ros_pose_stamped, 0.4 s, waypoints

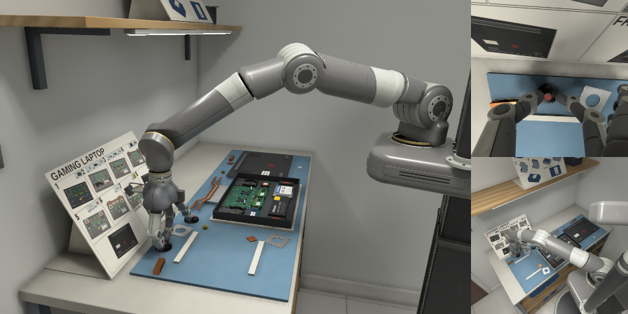R 637 425 38, 0 0 -100, 25 -97 0, 21, tips 0 -23 176, 30 122 159, 0 21 178, -30 122 159. Base. Camera 40 1160 593, 43 -84 -32, -89 -46 2
pose: {position: {x: 0.6374, y: 0.4253, z: 0.0376}, orientation: {x: -0.992, y: -0.125, z: 0.002, w: 0.001}}
gripper: {position: 0.0207}
thumb: {thumb_x: 0.0000, thumb_y: -0.0226, thumb_z: 0.1762}
index: {index_x: 0.0303, index_y: 0.1220, index_z: 0.1591}
middle: {middle_x: 0.0000, middle_y: 0.0215, middle_z: 0.1783}
ring: {ring_x: -0.0303, ring_y: 0.1221, ring_z: 0.1590}
base: {forward: 0.0000, left: 0.0000, turn_left: 0.000}

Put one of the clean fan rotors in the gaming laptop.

pose: {position: {x: 0.6375, y: 0.4248, z: 0.0513}, orientation: {x: -0.992, y: -0.125, z: -0.003, w: 0.001}}
gripper: {position: 0.0063}
thumb: {thumb_x: 0.0000, thumb_y: -0.0088, thumb_z: 0.1703}
index: {index_x: 0.0303, index_y: 0.1093, index_z: 0.1683}
middle: {middle_x: 0.0000, middle_y: -0.0016, middle_z: 0.1688}
ring: {ring_x: -0.0303, ring_y: 0.1099, ring_z: 0.1685}
base: {forward: -0.0001, left: 0.0000, turn_left: 0.000}
